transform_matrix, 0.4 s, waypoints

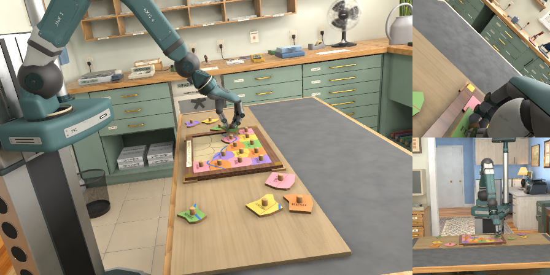R 524 252 57, -2 2 -100, 91 42 -1, 5, tips 15 37 124, 24 57 125, 7 56 125. Camera 814 -698 377, -35 87 -34, 94 33 -12
matrix: -0.415 0.910 -0.018 0.524 0.909 0.415 0.022 0.252 0.027 -0.007 -1.000 0.057; gripper: 0.005; thumb: 0.015 0.037 0.124; index: 0.024 0.057 0.125; middle: 0.007 0.056 0.125

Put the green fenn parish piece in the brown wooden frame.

matrix: -0.414 0.910 -0.012 0.523 0.910 0.415 0.024 0.253 0.027 -0.001 -1.000 0.052; gripper: 0.000; thumb: 0.016 0.040 0.124; index: 0.023 0.055 0.125
